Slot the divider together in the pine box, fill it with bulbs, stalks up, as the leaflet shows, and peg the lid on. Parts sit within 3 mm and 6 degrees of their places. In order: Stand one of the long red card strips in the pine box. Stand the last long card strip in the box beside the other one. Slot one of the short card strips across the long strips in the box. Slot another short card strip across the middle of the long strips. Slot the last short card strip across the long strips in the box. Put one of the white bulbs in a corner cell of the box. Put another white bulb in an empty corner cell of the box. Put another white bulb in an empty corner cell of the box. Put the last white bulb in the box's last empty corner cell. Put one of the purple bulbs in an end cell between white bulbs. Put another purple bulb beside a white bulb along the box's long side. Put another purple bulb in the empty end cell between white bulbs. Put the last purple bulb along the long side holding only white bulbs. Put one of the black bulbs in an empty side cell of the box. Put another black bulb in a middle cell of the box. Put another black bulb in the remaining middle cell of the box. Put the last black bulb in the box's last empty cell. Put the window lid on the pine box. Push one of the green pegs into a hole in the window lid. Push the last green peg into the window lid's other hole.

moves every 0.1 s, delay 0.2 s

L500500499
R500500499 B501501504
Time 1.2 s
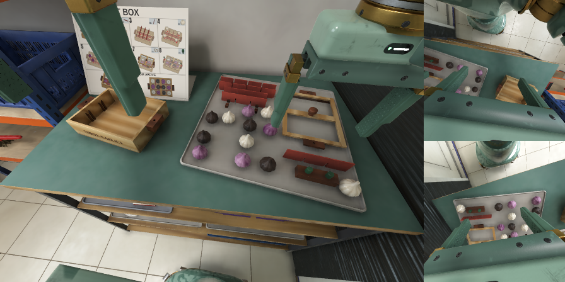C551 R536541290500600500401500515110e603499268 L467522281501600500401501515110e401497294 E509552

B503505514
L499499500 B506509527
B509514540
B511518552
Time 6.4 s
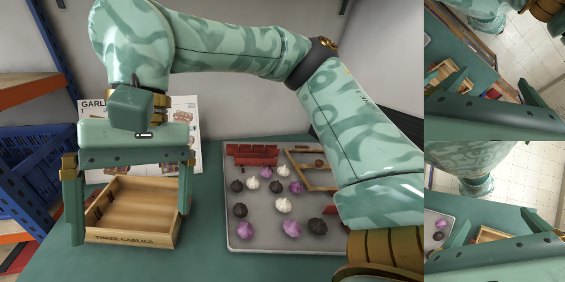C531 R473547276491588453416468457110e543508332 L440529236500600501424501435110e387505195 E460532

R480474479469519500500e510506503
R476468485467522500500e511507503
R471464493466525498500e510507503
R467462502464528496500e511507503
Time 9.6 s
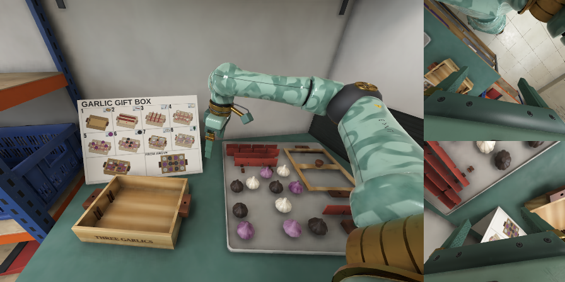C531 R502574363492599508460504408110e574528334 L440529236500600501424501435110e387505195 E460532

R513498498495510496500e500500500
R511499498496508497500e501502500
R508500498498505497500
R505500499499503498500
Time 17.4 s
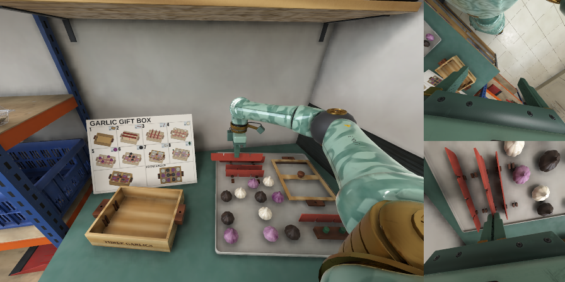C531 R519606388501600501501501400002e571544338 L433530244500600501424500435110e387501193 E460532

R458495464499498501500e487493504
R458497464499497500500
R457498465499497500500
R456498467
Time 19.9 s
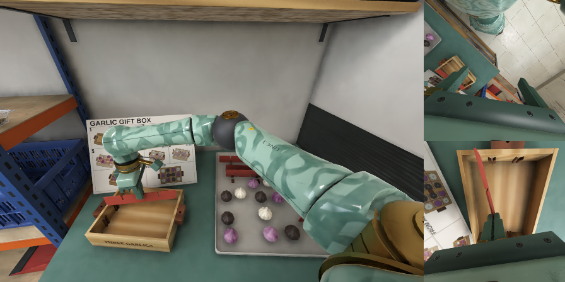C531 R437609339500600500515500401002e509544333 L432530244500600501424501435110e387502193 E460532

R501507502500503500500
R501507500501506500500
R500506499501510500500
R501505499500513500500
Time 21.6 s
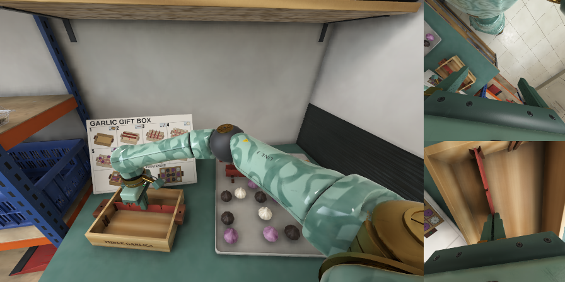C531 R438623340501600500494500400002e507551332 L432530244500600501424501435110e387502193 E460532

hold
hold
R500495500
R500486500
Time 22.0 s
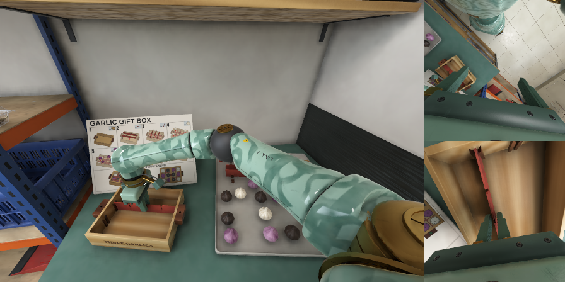C531 R438624340501600500493500400013e508552332 L432530244500600501424501435110e387502193 E460532

R506477504
R516472511
R528474519
R538482527e536486515
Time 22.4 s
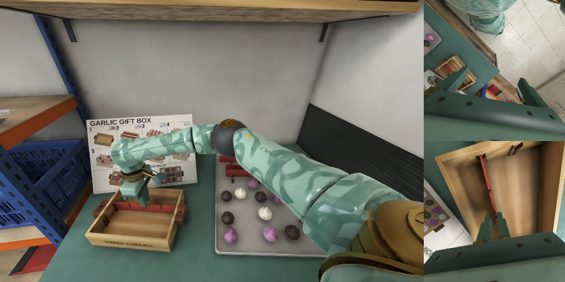C531 R441616342500600501494501400013e511547334 L432530244500600501424501435110e387502193 E460532

R545488532499499500500
R547490534
R547490534500499499511
R547491533
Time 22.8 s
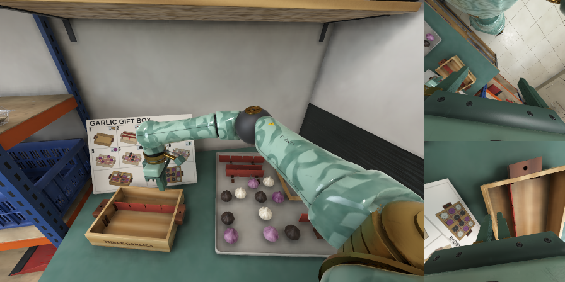C531 R458609354500600500494500400013e528543340 L433530244500600501424501435110e387501193 E460532

R547492533500499500512
R547493534
R548495534
R547497534500500499500
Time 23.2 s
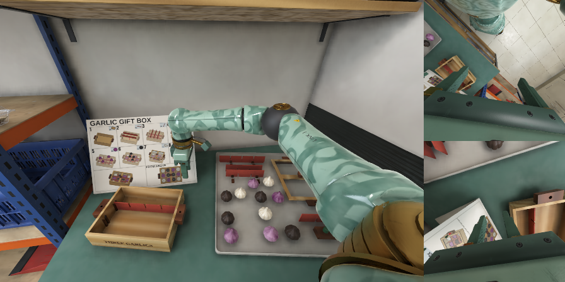C531 R477606369500600500496500400036e544542342 L433530244500600501424501435110e387501193 E460532

R547499533
R547501533500499499500e521500498
R548502534
R547503534
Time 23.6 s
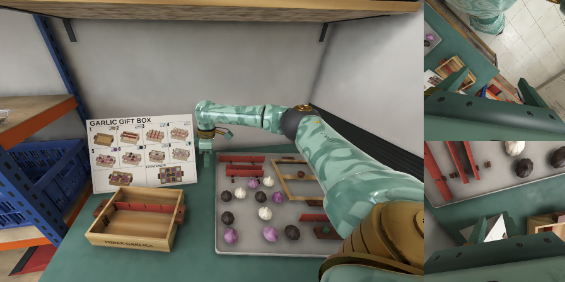C531 R497606383500600500496500400036e555543341 L433530244500600501424501435110e387501193 E460532

R547506533
R546509533501499500500
R546510533
R545511532
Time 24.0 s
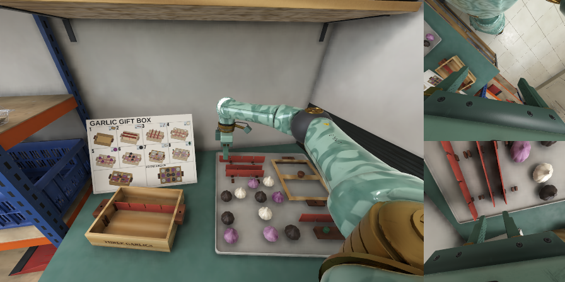C531 R516608397500600500497500400036e560545341 L433530244500600501424501435110e387501193 E460532

R538510527
R528507519
R515504511
R506502505
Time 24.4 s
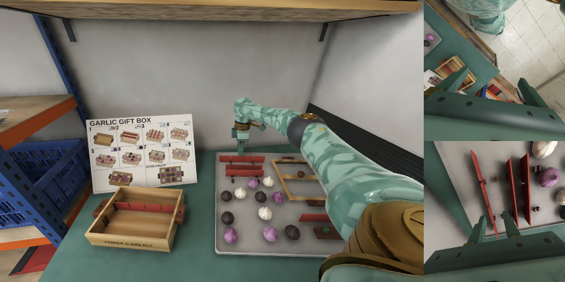C531 R532612408500600500498500400036e557549341 L433530244500600501424501435110e387501193 E460532

R501501502
hold
R499500500500500500500
hold
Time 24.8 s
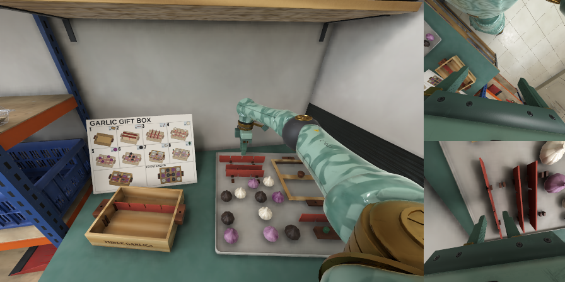C531 R533613410500600500498500400036e555550341 L433530244500600501424501435110e387501193 E460532

hold
hold
R501505499500500500483
R500511499
R500516500
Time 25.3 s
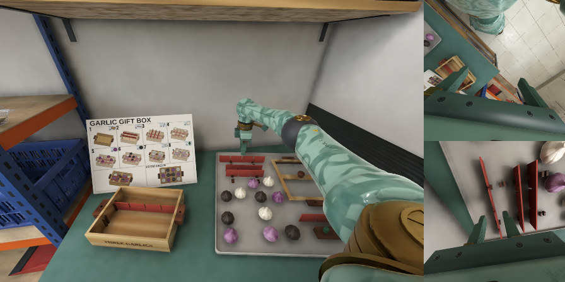C531 R533613410500600500498500400036e555550341 L433530244500600501424501435110e387501193 E460532

R500517500
R500515500
R500511499
R500507499
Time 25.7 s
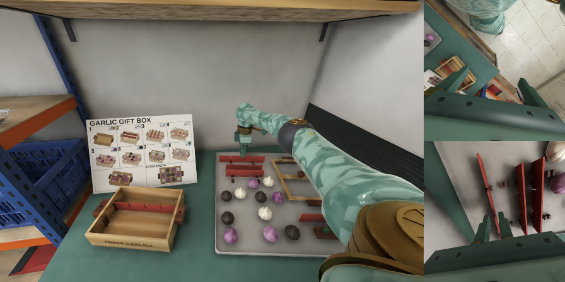C531 R533620410500600500498500400019e552554341 L433530244500600501424501435110e387501193 E460532

R501505500
R500502500
hold
hold
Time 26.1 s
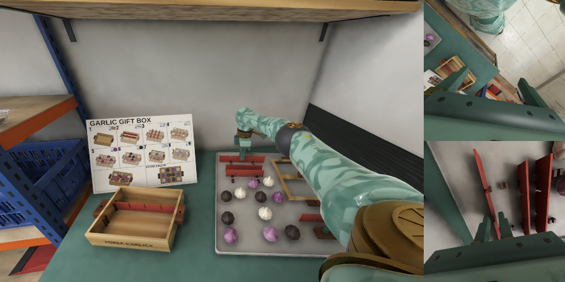C531 R533623410500600500498500400019e551555341 L433530244500600501424501435110e387501193 E460532

R501499500500500500481
hold
hold
hold
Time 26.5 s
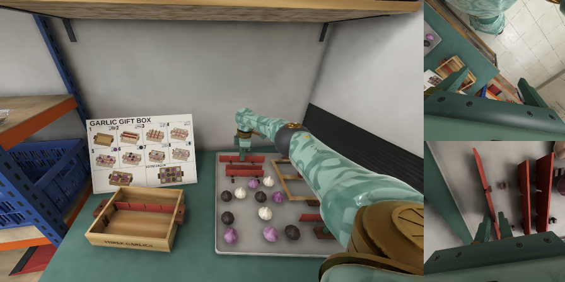C531 R533623410500600500498500400003e551555341 L433530244500600501424501435110e387501193 E460532

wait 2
R500491499
R500481499
R499469498e513481501
R496462493
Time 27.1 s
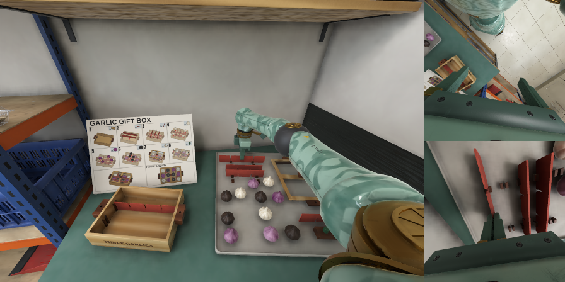C531 R533621410500600500498500400002e553553341 L433530244500600501424501435110e387501193 E460532

R487466480500499500500
R479477466500498500500
R474487456499498500500
R472493452498498500500
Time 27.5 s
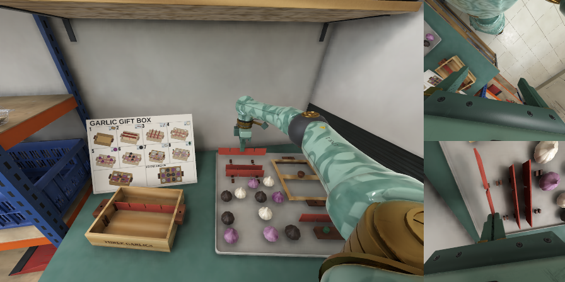C531 R529608405500600501499501400002e565545340 L433530244500600501424501435110e387501193 E460532

R470495451498498501500
R470496451499498501500
R469496451499498500500e503494499
R467496452499497500500e497493501
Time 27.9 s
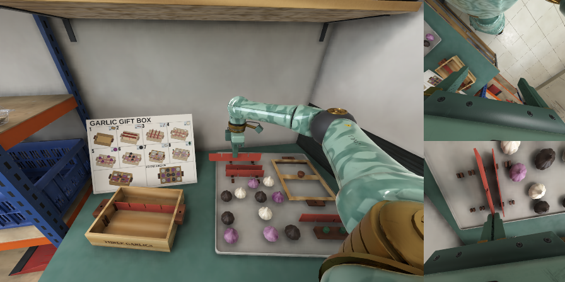C531 R518604385500600501502501400002e573543337 L433530244500600501424501435110e387501193 E460532

R464497454
R462498456499498500500
R460499459499498500500
R458499461499497500500
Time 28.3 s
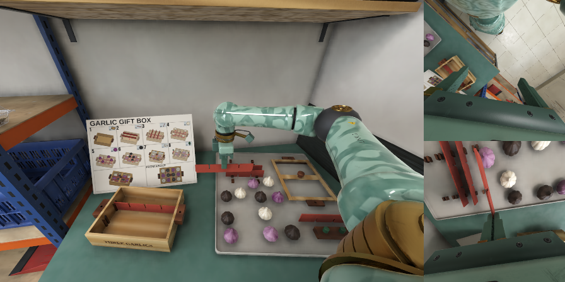C531 R504603366500600501504501400002e570541338 L433530244500600501424500435110e387501193 E460532

R456500463
R455500466500498501500
R453501469500497501500
R451502471
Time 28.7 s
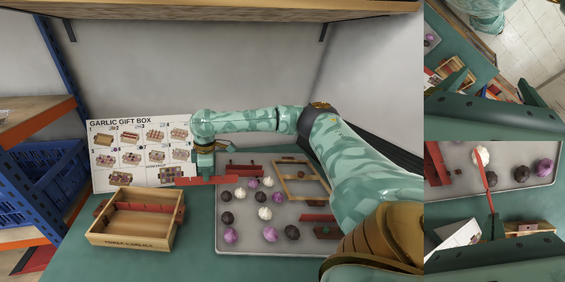C531 R487603350501600500508500400002e556540341 L433530244500600501424500435110e387501193 E460532

R450503473500498500500
R450503476500498501500e449498497
R449503477500498501500
R449503477500498501500
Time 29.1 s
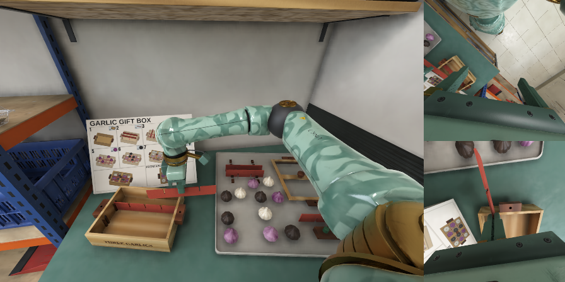C531 R467604338501600500511500401002e535540341 L433530244500600501424500435110e387501193 E460532

R450503477500498501500
R453503479500498501500
R463502484500498501500
R476502490
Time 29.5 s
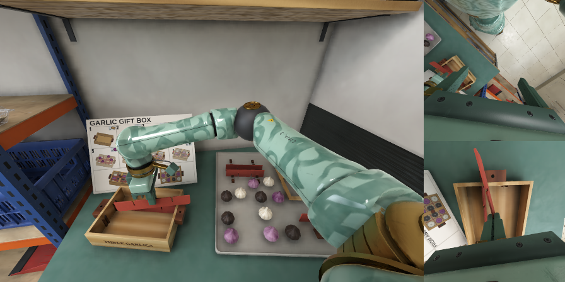C531 R446606329501600500514500401002e514541336 L433530244500600501424500435110e387501193 E460532

R489502496
R497503499
hold
R501501500
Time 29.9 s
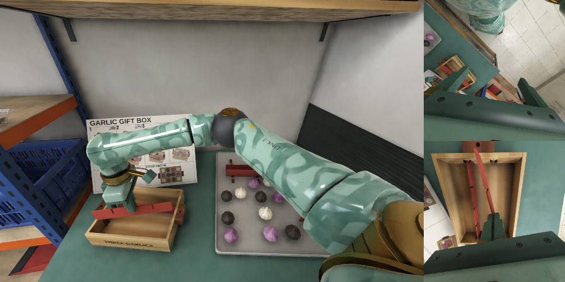C531 R437607325501600500515500401002e508542333 L433530244500600501424500435110e387501193 E460532

hold
hold
hold
R500504500501500500500
R500507499501501500500
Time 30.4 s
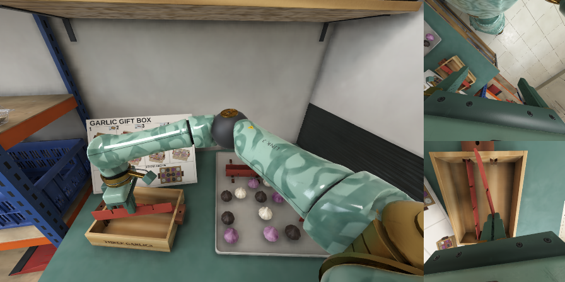C531 R437607325500600500515500401002e508542333 L433530244500600501424501435110e387501193 E460532

R500509499500502500500
R500508500500505501500
R501506500500509501500
R501504500500513500500
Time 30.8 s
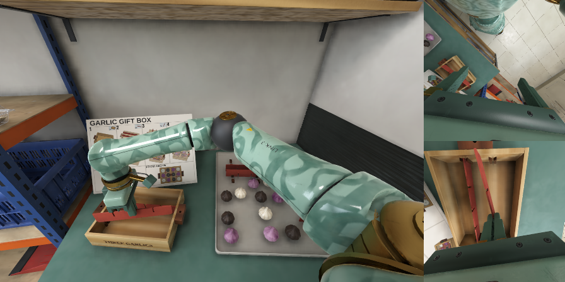C531 R437611325500600500512500401002e508544333 L433530244500600501424501435110e387501193 E460532

R500506500500512500500
R500509499500509500500
R501514499500505500500
R501517500
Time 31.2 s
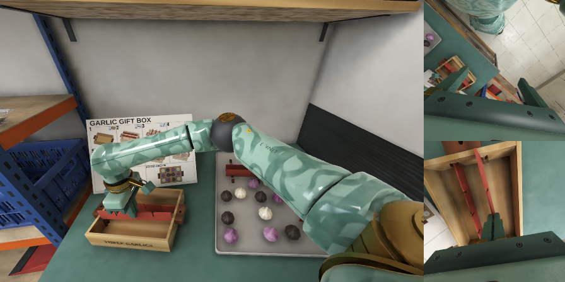C531 R437614325500600500496500400002e508545333 L433530244500600501424501435110e387501193 E460532

R500517500
R500515500
R500512499
R501508499
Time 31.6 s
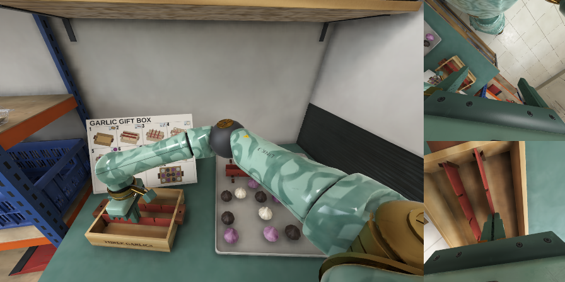C531 R437621325500600500494500400002e507549332 L433530244500600501424501435110e387501193 E460532

R501504500
hold
R500501500
hold
R500501500501500500511
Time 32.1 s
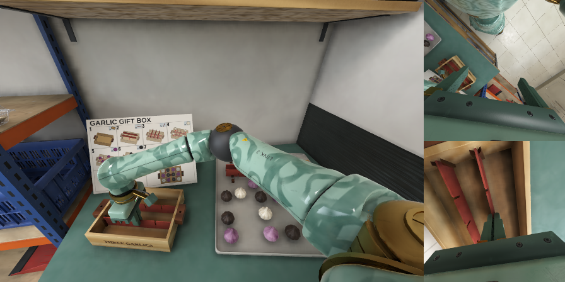C531 R437623325500600500494500400002e507551332 L433530244500600501424501435110e387501193 E460532

hold
hold
hold
R500498499
R500491499
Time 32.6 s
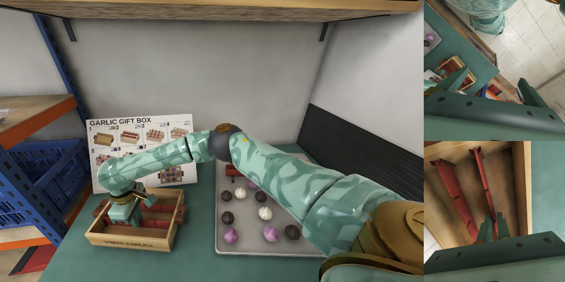C531 R437623325500600501494501400013e507551332 L433530244500600501424501435110e387501193 E460532

R502483500
R510475506
R519472512
R532478519499500500500
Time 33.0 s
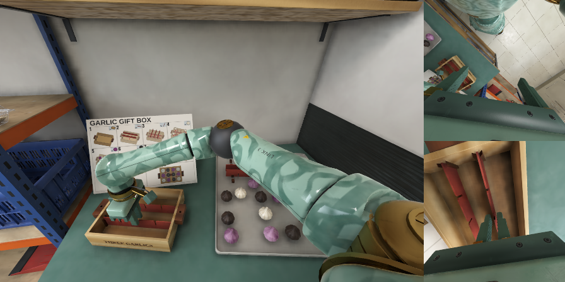C531 R438617326500600501494501400013e509547333 L433530244500600501424501435110e387501193 E460532

R542487525499499500500
R547492529
R548494529500499499511
R549494529
